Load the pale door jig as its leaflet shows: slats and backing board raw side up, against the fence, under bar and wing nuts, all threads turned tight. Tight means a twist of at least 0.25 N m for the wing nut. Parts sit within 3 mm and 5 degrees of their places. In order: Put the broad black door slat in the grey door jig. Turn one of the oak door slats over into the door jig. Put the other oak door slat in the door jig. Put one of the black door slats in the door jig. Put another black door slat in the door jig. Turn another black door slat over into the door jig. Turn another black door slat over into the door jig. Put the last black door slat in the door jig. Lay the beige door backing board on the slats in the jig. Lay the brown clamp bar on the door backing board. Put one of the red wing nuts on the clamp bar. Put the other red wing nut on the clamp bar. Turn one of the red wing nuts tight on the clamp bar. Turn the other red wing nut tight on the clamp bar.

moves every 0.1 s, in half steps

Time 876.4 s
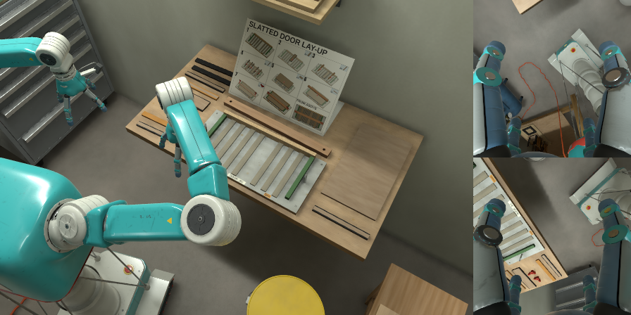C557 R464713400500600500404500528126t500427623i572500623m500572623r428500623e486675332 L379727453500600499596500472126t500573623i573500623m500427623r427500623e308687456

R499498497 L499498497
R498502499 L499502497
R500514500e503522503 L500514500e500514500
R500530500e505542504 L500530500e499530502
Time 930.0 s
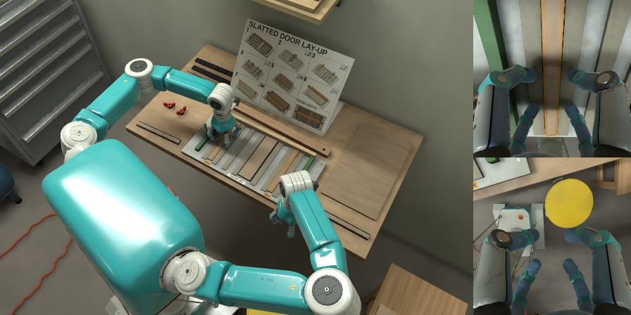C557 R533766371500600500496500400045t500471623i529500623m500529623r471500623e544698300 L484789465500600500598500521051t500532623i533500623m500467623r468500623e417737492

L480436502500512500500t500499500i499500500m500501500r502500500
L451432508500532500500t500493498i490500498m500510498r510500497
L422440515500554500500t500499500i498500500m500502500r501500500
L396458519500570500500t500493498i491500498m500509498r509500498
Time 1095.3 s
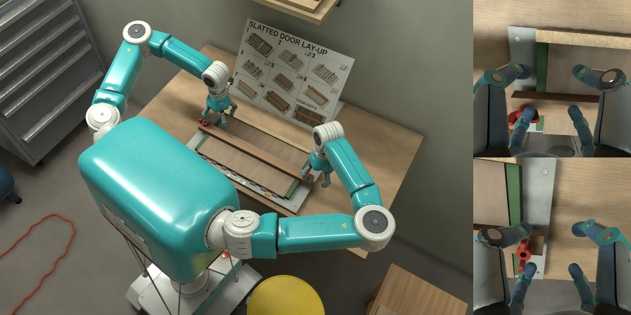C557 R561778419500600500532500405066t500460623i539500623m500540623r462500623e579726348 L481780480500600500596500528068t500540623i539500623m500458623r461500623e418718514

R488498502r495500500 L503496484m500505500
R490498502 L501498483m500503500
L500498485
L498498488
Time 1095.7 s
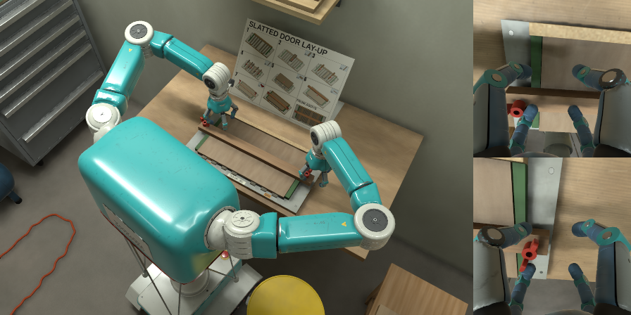C557 R559778419500600500532500405066t500460623i539500623m500540623r460500623e579726349 L482780477500600500596500529061t500540623i539500623m500465622r461500623e419717514

L498498490m500497501
R496496498 Lm500496501
Rr498500500 Lm500495501
Lm500495500
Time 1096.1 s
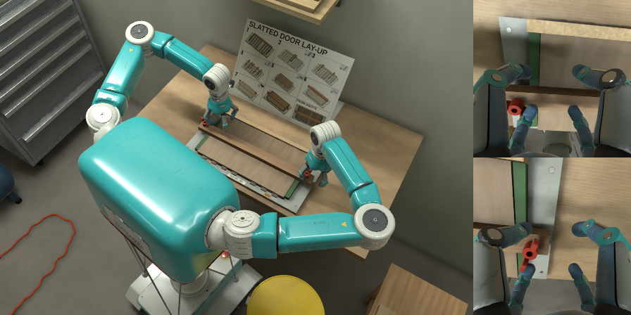C557 R559778419500600501532500405066t500460623i539500623m500540623r459500623e579726349 L482780476500600500596500529062t500540623i539500623m500464623r461500623e420717514

Lm500495500
Rr499500500 Lm500494500
hold
R498498499 Lm500494501
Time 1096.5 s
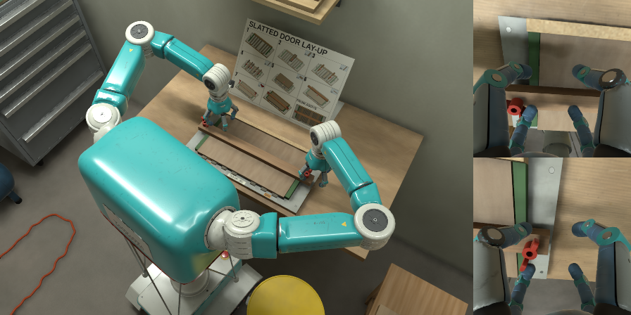C557 R559778419500600501532500405066t500460623i539500623m500540623r459500623e579726349 L482780476500600500596500529064t500540623i539500623m500462623r461500623e420717514

Lm500494501
Rr499500500 Lm500494501
Rr500500501 Lm500494500
hold
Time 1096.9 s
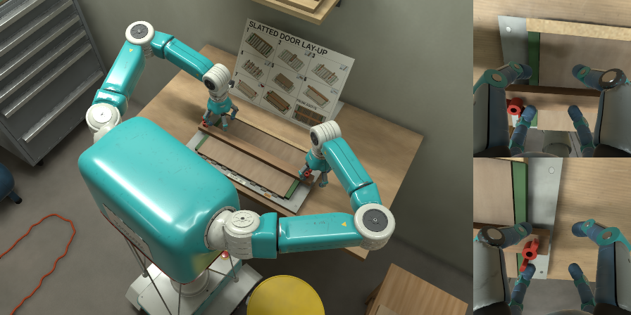C557 R559778419500600501532500405066t500460623i539500623m500540623r459500623e579726349 L482780476500600499596500529065t500540623i539500623m500461623r461500623e420717514

R494496504 L493500495
R484498517498496499500 L482500486502498501500
R479498528497494501500r500500499 L471500481502496501500
R487498536500492500500 L462500488500492500500
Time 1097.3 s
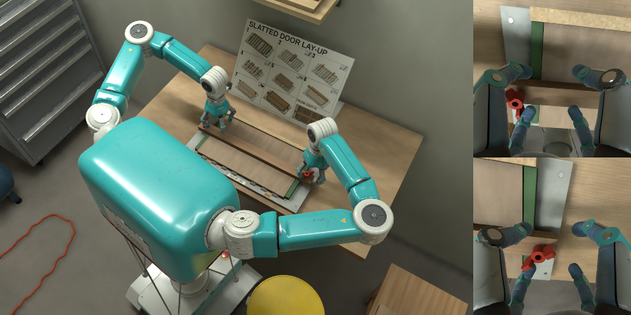C557 R557779422500600499534499406066t500460623i539500623m500540623r461500624e579727353 L479780474500600500595500530066t500540623i539500623m500460623r461500623e419717514

R500496537500492500500 L459500500500490500500
R512496533500492500500 L461498514501490498500
R524498525500492500500 L471498527501492498500
R531498513501492498500r503500500 L483498536500492500500m500498500
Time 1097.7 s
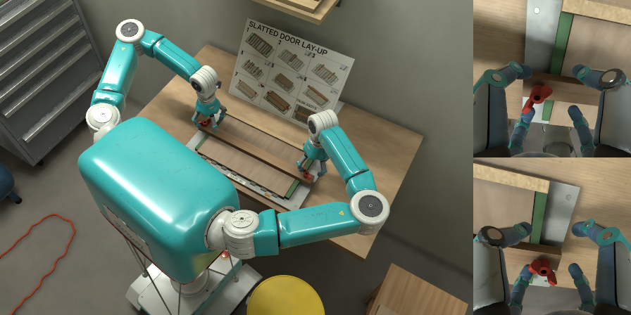C557 R559779429500600499540499409066t500460623i539500623m500540623r456500623e578728360 L471780476501600500593499537068t500540623i539500623m500458623r461500623e411717516

R532496501503492499500r505500500 L494498539499492502500
R531498489500492500500r507500499 L510496537500490500500m500499500
R525498476500492500500r509500499 L524496530500490500500m500502500
R516498468500490500500r510500499 L532498518502492501500m500504500
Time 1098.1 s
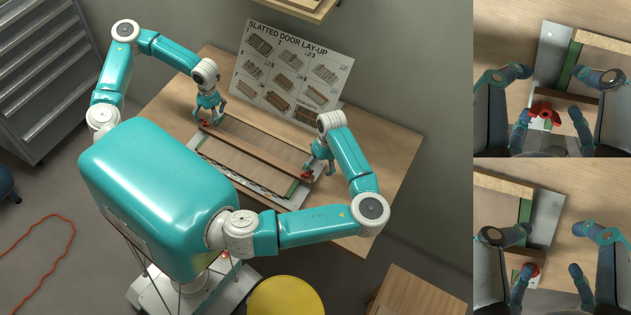C557 R564779429500600500545500411066t500460623i539500623m500540623r455500623e578728357 L472780483500600500590500543072t500540623i539500623m500454623r461500623e409718516

R503498462500490500500 L536498502502492501500m500506500
R489500465498490499500r505500500 L534496486501492498500m500508500
R476502470498490499500r500500501 L526496474499490497500m500509500
R465502481500490500500r496500501 L513496464501490498500m500508500
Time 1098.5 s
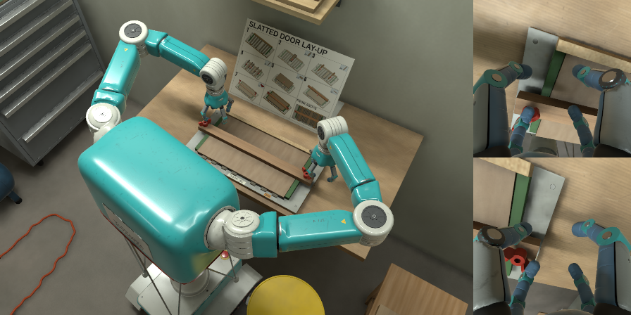C557 R563778422500600500552500414066t500460623i539500623m500540623r469500622e579727351 L479780483499600500587500549068t500540623i539500623m500458623r461500623e415718515

R462502493500490500500r493500501 L502496460501490498500
R461502505500490500500r490500502 L487498460498490499500e506490496
R464500517500490500500r489500502e497498532 L472500469498490499500
R472498530500492500500r490500501 L459500485500490500500m500496500
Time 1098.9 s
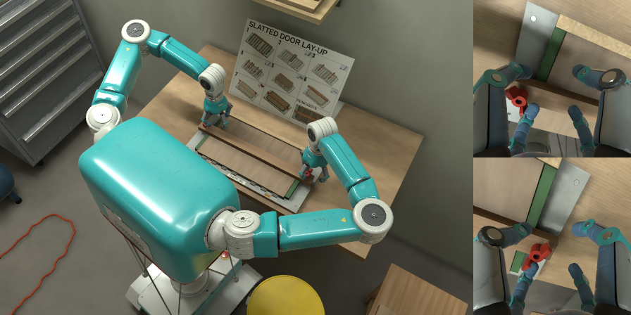C557 R556779423500600499558499419066t500460623i539500623m500540623r465500623e579727354 L477780477500600500584500555058t500540623i539500623m500468623r461500623e416716515

R485496535500492500500r491500501 L457502499500490500500m500494500
R500498537500492500500 L461502516500490500500m500492500
R512498533500492500500 L470498529500490500500m500492500
R522496525502492501500r502500500 L483496536500490500500m500492501
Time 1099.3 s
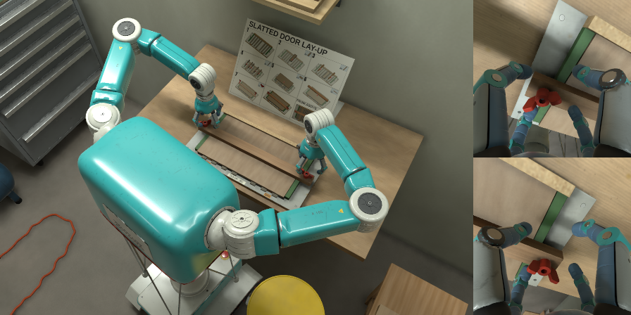C557 R556779430500600499563499422066t500460623i539500623m500540623r453500624e578728362 L469780479500600500579500561064t500540623i539500623m500463623r461500623e408716516

R529496513503492499500r505500499 L496496540500492500500
R533498499501492498500r508500499 L513498536500492500500m500498500
R531498487498490499500r510500499 L525498528500490500500
R527498472498490499500r510500499 L533498514501490498500m500503500
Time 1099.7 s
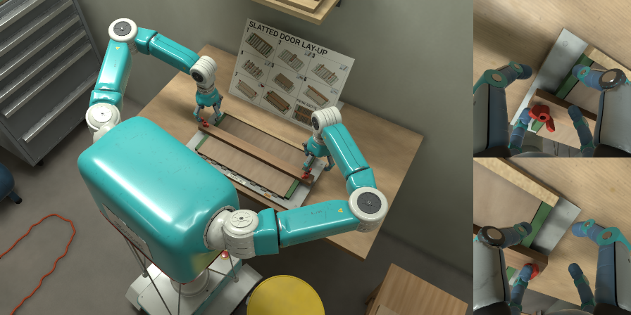C557 R562779432500600500568500427066t500460623i539500623m500540623r455500623e578728361 L471780487499600500574501567072t500540623i539500623m500454623r461500623e406717516

R515498465500490500500r509500499 L536496498503492499500m500506500
R501500461500490500500r507500499 L534496482500492500500m500507500
R491502466500492500500r501500500 L525496476500492500500m500507500
R492500479r498500501 L512496481m500506500
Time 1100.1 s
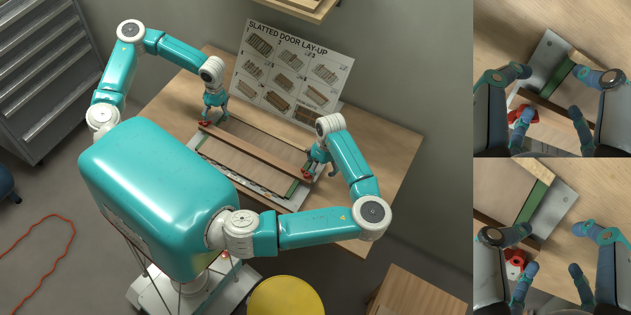C557 R563779426500600500572500431066t500460623i539500623m500540623r468500622e579727354 L477780485499600500571501571068t500540623i539500623m500458623r461500623e413717515

R496500490r495500501 Lm500506500
Rr493500502 L502498494
Rr492500502
Rr491500502 Lm500499500
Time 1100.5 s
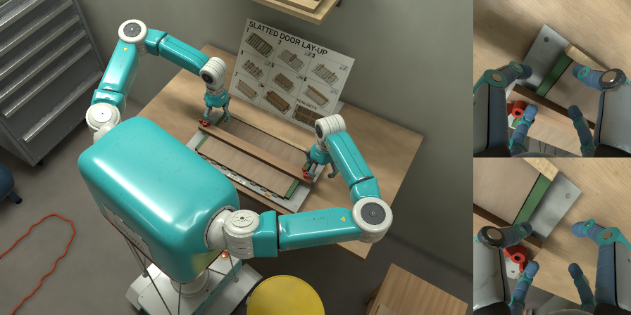C557 R563779425500600500573500431066t500460623i539500623m500540623r466500623e579727354 L478780484499600500570500571062t500540623i539500623m500464623r461500623e414717515

Rr491500501
Rr491500500 Lm500498500
Rr492500500 Lm500497500
Rr493500500 Lm500496500
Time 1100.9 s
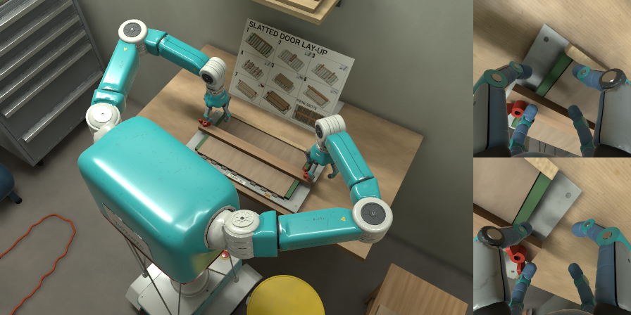C557 R563779424500600500573500431066t500460623i539500623m500540623r461500623e579727354 L478780484499600500570500571062t500540623i539500623m500464623r461500623e414717515

Rr494500500
Lm500495500
Lm500495500
Lm500494500
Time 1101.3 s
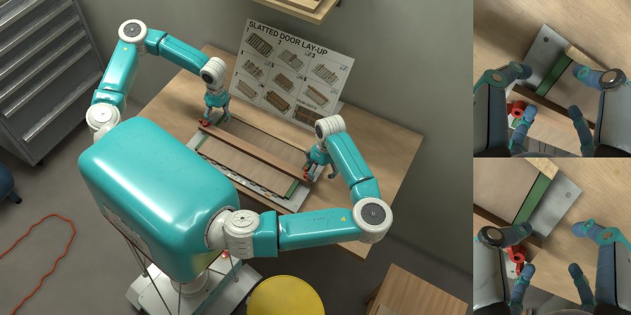C557 R563779424500600500573500431066t500460623i539500623m500540623r459500623e579727354 L478780485499600500570500572063t500540623i539500623m500463623r461500623e414717515

Rr497500500 L497498497m500494500
R488498493500496500500 L495498485501496498500m500493500
R473498486500494500500 L493498471501492498500
R463498491500492500500r498500501 L485498463500492500500m500493501
